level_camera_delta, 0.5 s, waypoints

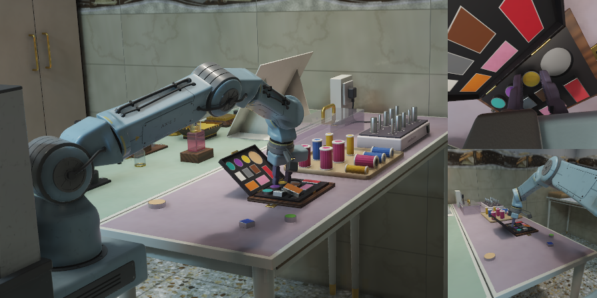R 118 544 1918, -10 98 20, 88 0 47, 27. Camera 1375, -1 23 97, 100 5 0

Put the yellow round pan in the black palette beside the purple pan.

R499500500500500500515
